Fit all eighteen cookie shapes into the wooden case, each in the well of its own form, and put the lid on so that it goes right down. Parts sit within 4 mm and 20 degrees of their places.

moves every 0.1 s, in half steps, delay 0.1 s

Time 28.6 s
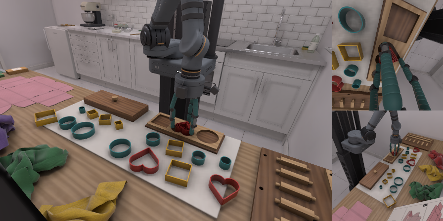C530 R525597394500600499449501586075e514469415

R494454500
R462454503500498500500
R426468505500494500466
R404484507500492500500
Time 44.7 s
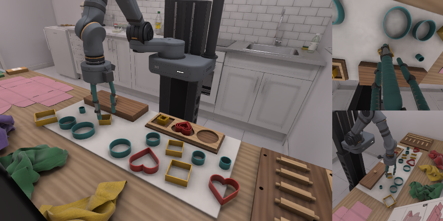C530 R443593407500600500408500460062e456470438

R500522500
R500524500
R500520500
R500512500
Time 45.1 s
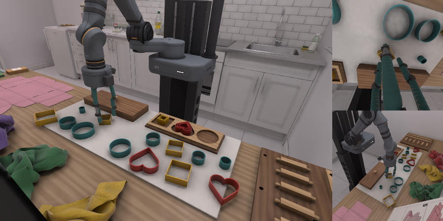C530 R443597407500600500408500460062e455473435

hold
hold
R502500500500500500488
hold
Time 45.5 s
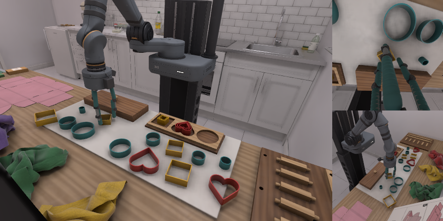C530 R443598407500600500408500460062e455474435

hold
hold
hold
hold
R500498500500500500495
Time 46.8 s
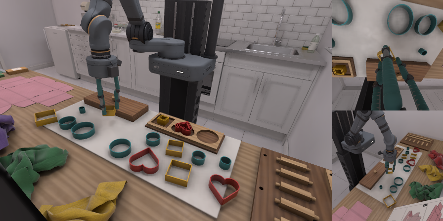C530 R454585407500600499405500470053e465464443

R614498500502532498500
R614500502500534498500
R614500502500534498500
R612502502500534498500
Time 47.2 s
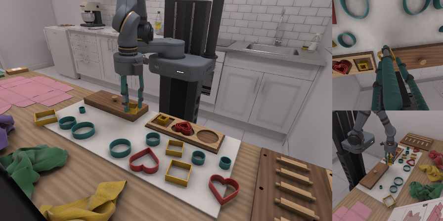C530 R478584407500600500400500494053e479462441

R608506500500532498500
R600510501500532498500
R574520501502528498500
R546526501502524498500
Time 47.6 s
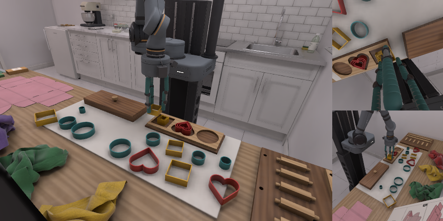C530 R500585407500600500402500517053e490462436

R522518498500514496500
R506506500
hold
hold
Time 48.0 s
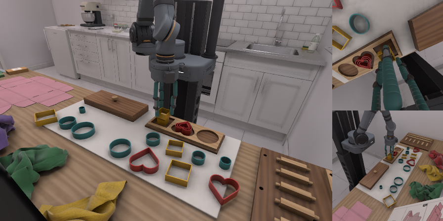C530 R504589407501600500403501526053e492463434

R500504500498502502500
R500510500e502508502
R500518500e502516496
R500526500500498500500e504520488
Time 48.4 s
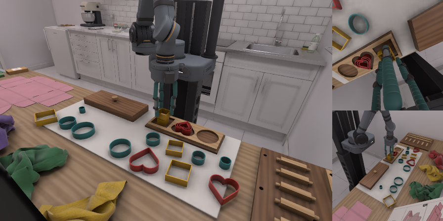C530 R504590408500600500404500527053e493465434

R500528500
R500524500
R500516500
R500510500500500500510
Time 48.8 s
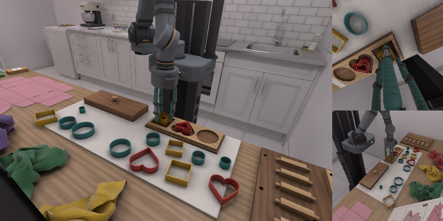C530 R504596408500600500403500526053e494468431

R500504500500500500506
hold
hold
R500500500
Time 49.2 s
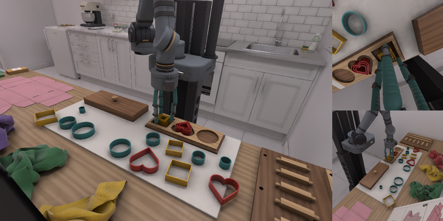C530 R504596408500600500403501526059e494469430

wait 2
R500474500
R492450502
R456454507
R418472515500502500473
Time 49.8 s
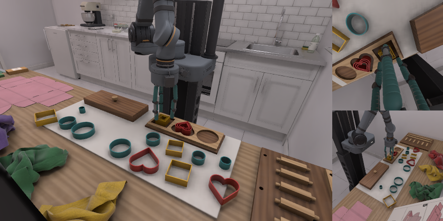C530 R503590408501600499403501525059e490464437

R398486519
R396494518500502500500e438500533
R396500518e440504527
R394500520502504502500e442504525
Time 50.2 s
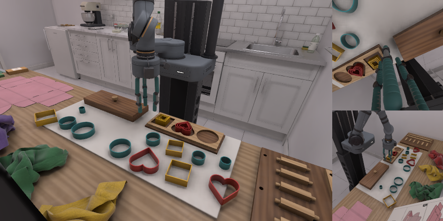C530 R482587411501600499404501527044e476463444

R396500518
R396500516500502502500
R396500518500502502500
R396500518500504502500
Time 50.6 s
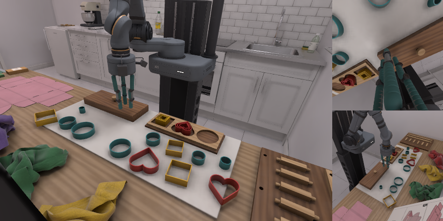C530 R459587416501600500404501529032e464464449

R396500518
R396500518500502502500
R396500516500504502500
R398502517
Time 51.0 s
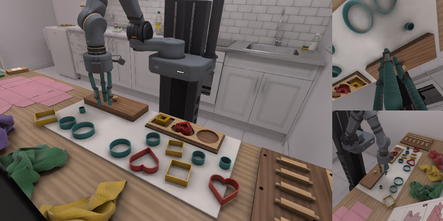C530 R437587420501600500405501530032e452467452

R402508517500502502500
R412514515500502502500
R436522509
R462526505500502502500
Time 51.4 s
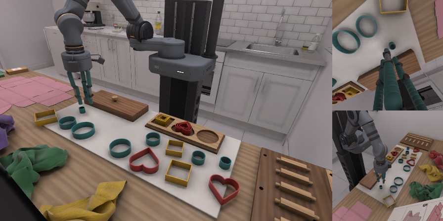C530 R417589423501600500405501532032e441472453

R484518502
R496506500
hold
hold
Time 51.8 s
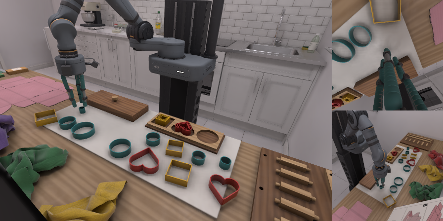C530 R413592424501600500406501533032e439474453

hold
R502510502
R502518502
R502524502
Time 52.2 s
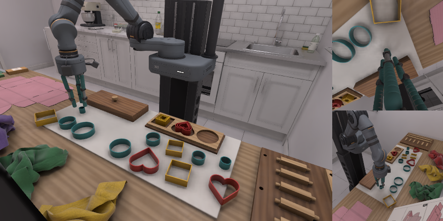C530 R414594424500600500406500533032e439475452

R500524500
R500520500
R500512500
hold
